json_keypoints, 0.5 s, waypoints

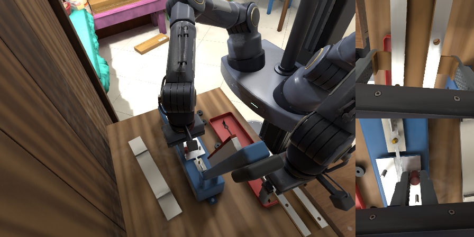R 519 127 96, 0 0 -100, 99 -12 0, 14. L 377 373 124, 0 0 -100, 99 -13 0, 103. Base. Camera 658 457 666, -24 -60 -76, -88 47 -10
{"right": {"points": [518.7, 126.9, 216.0, 502.0, 129.1, 96.0, 535.6, 125.0, 96.0]}, "left": {"points": [377.5, 373.6, 244.0, 438.5, 365.4, 124.0, 316.3, 381.5, 124.0]}, "base": [0.0, 0.0, 0.000]}

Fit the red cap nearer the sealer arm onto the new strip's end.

{"right": {"points": [513.6, 146.5, 239.6, 503.7, 147.9, 119.6, 523.6, 145.5, 119.6]}, "left": {"points": [377.2, 373.3, 244.6, 433.5, 365.8, 124.7, 321.1, 380.7, 124.6]}, "base": [-0.2, -0.1, 0.000]}
